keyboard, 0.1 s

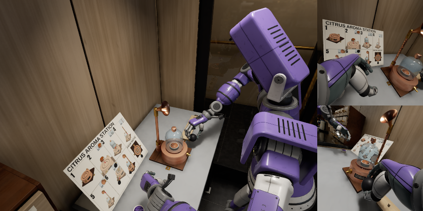R 161 810 862, -24 91 -34, -94 -31 -16, 40, tips 15 20 124, 24 74 125, 6 75 125, -10 43 56. L -42 736 529, 36 70 61, 87 0 -50, 44, tips 15 -17 124, 24 -76 125, 6 -76 125, -10 -40 66. Base. Camera 1749, -3 55 83, 100 5 0

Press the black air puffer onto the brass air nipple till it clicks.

R> d2 f1 s5 i2 q1 x15
